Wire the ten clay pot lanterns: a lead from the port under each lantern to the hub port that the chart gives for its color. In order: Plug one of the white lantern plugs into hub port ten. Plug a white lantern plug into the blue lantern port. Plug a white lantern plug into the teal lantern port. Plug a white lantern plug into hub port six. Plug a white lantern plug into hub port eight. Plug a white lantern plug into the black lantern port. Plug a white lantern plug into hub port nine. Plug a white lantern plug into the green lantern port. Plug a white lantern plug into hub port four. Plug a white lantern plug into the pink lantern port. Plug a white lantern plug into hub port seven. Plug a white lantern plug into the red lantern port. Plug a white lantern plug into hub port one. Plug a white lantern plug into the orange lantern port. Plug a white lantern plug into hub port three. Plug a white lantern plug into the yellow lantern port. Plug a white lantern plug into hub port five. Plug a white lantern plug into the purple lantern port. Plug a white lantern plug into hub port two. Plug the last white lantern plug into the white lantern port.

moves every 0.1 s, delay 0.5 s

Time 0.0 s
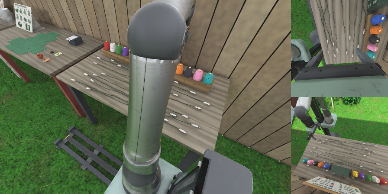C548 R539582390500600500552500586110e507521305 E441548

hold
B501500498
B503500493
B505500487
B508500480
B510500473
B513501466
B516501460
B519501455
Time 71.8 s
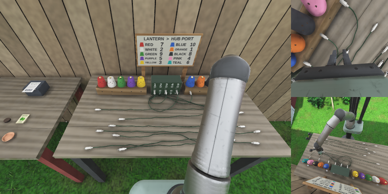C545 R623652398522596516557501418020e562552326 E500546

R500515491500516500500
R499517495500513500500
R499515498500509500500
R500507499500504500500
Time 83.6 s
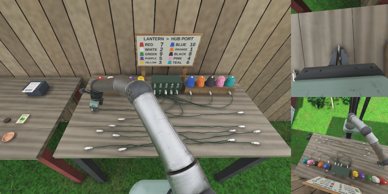C545 R414672389466594500500500600012e497580335 E500546

R516472509500515500500
R519476511500517500500
R519481511500518500500
R518484511500518500500
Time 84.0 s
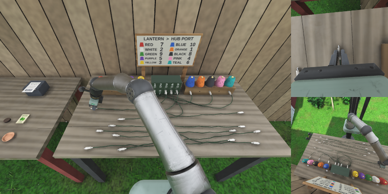C545 R415665389466594501502500600012e498576334 E500546

R519487511500518499500
R519490511500518499500
R519493511500518500500
R519495512500518500500
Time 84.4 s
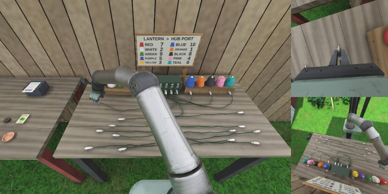C545 R424653394467594511531500595012e502565330 E500546

R519497512500518500500
R519499511500518500500
R518500511500518500500
R518501511500519499500
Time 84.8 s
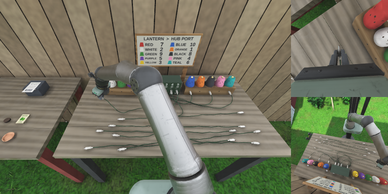C545 R432649399471594519556500583012e503559326 E500546

R519504511500519499500
R518505510500518500500
R518507510500518500500
R517509510500518500500
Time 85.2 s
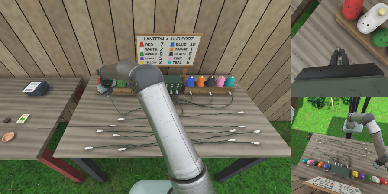C545 R440649404478594526576500564012e503556323 E500546

R517511510501518500500
R518511510501518500500
R516513511500518499500
R514516513500518499500
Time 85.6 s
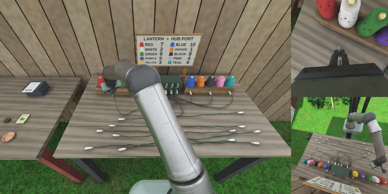C545 R447651408485594531590500544012e500556322 E500546

R510519512500515500500
R506518512500510500500
R502514509500506500500
hold
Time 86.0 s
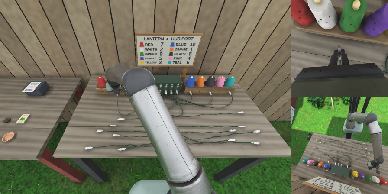C545 R456657413496594534599500514012e496559322 E500546

hold
R500499500
hold
R499501502
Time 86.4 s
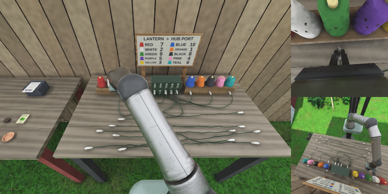C545 R458664418500594534600500499012e492567325 E500546

R499501506499500500500
R499501509
R499500508
R500500507
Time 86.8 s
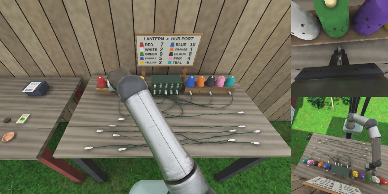C545 R458664418500594534600500500012e492567325 E500546

R500500509
R500500510501500501500
R500500512
R500500513
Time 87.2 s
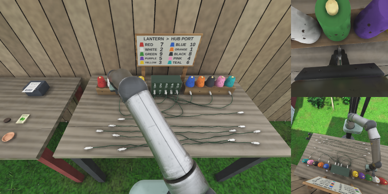C545 R458664421501594533600499500012e492570327 E500546

R499500513
R499500510
R500500505
R500500503
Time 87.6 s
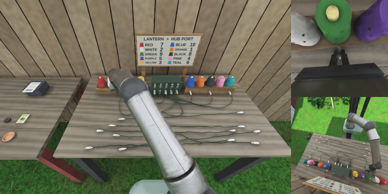C545 R458664423500595531600500499012e493572330 E500546

R500500501
hold
R500500500
hold
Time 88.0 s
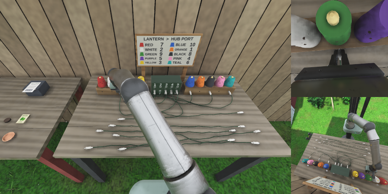C545 R458664423500595532600500499012e493573329 E500546

hold
R500500496499500500500
R500500491497500500500
R500499490493500500500
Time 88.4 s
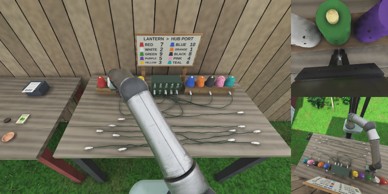C545 R458664422500594533600500500012e493571328 E500546

R500499495491500500500
R500500499494500500500
hold
hold
hold
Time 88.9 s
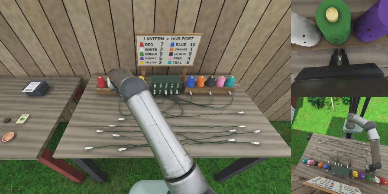C545 R457664420500595531600500500012e493571329 E500546

R501500502
R501500504499499499500
R501500506
R500500506500500500500
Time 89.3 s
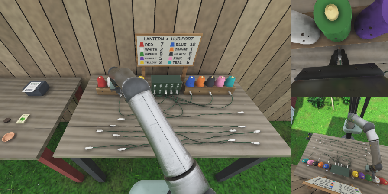C545 R458664420500597524600500499012e494573330 E500546

R500500507
R500500509
R500500509
R500500510
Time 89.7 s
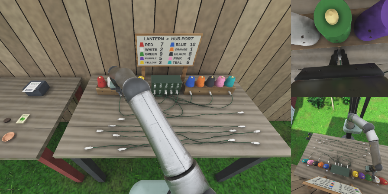C545 R458663421500597523600500500012e495575331 E500546

R500500510
hold
R500500504
R500500501
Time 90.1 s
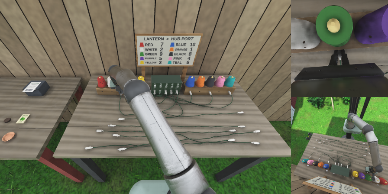C545 R458663423501598522600499500012e495578333 E500546

R500500500
R501500499
hold
hold
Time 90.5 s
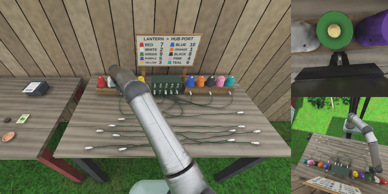C545 R458663424500598522600500500012e495579334 E500546

R500500498500500500511
hold
hold
hold
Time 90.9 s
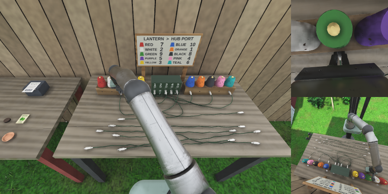C545 R458663424500597523600500500012e495577332 E500546

R500499500
R501490495
R501480490500498500500
R501477483500492500500
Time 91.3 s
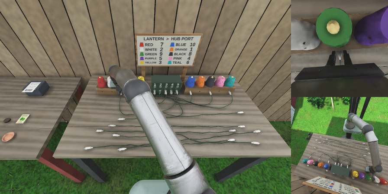C545 R458663423500597523600500500023e495577332 E500546

R501481479500487500500
R502484477500484500500
R503487478500483499500
R503491479500482499500
R502493478500482500500
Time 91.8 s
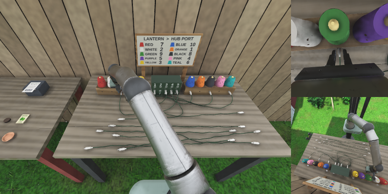C545 R458657419499597524600500506023e496569329 E500546

R503494478500482500500
R503495479499482500500
R502496479499483500500
R503498479500483500500
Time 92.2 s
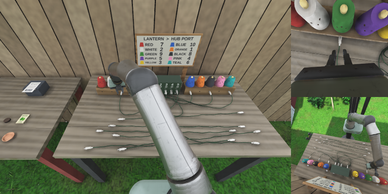C545 R459651410494597523596499527023e502556323 E500546

R502499479500482501500
R502500479500482501497
R503501479500483500500
R503502479500482500500
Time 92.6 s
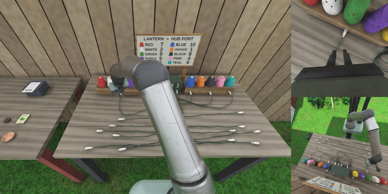C545 R460649401488597521585499553023e508549319 E500546

R503505479500482500500
R503506479500482500500
R502507479499482500500
R502509480499483500500
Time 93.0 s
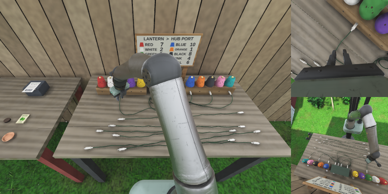C545 R461649390482597517565499576020e515544317 E500546

R502511481500483501500
R502512481500482501500
R502513482500482500500
R502515483500483500500
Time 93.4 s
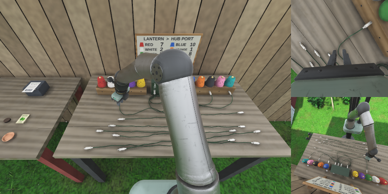C545 R462651381478597511542499591020e521542317 E500546

R502518488499485500500
R501518494499488500500
R500511498500493500500
R500503500
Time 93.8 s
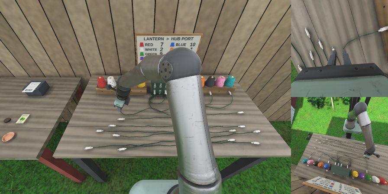C545 R463656374475597505519500598020e525542319 E500546

hold
hold
hold
R500510499500498501500
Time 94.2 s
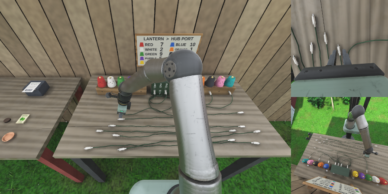C545 R463663369475597500498500600020e527546323 E500546

R500520498500496501500
R500521499
R499516500
R500509500
hold
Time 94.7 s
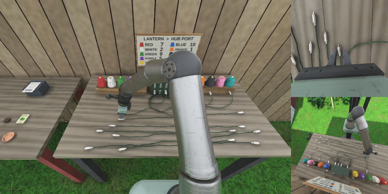C545 R463665369474597499497500600020e527547324 E500546

hold
R500500500500500500481
hold
hold
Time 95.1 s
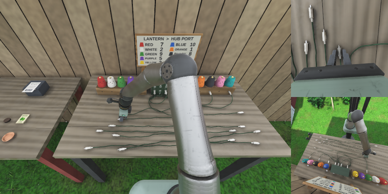C545 R463672369474597499494500600020e526551327 E500546

hold
R500498500
R500487500e500492493
R503476502500501500500e503485487
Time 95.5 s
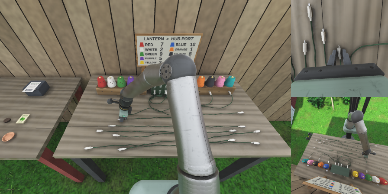C545 R463672369474597499494500600012e526551327 E500546

R514469507500507500500
R527467514500513500500
R535470518499517500500
R537476519499518500500
R538482520500519500500
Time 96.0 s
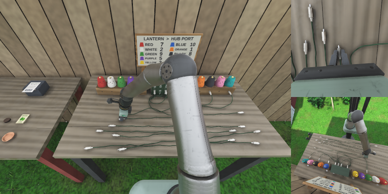C545 R463668369474596499494500600012e527547324 E500546

R539487520500519500500
R539491521500519500500
R539494521500519500500
R538496520500519499500
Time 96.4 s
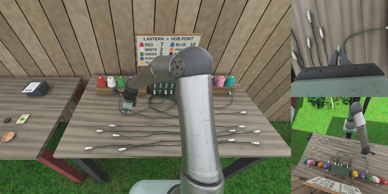C545 R478654376474596505519500598012e534539317 E500546

R539498520500519499500
R539499520500518500500
R539500520501518500500
R538500520501519499500
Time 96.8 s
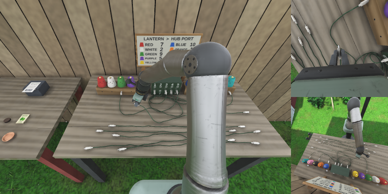C545 R493649384476596511543500590012e539537313 E500546

R538499519500519500500
R537499519500519500500
R537499520500519500500
R536499519500519500500
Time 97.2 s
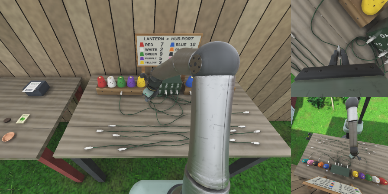C545 R510648393480596517567500575012e542537314 E500546

R537498518500519499500
R535497518500519499500
R533497518500518500500
R531501519500518500500
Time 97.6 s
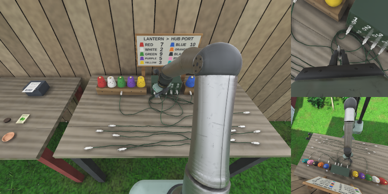C545 R527648401486596523585500552012e544539316 E500546

R527505519501518500500
R515512516501514499500
R506515512500509499500
R500510507500504500500
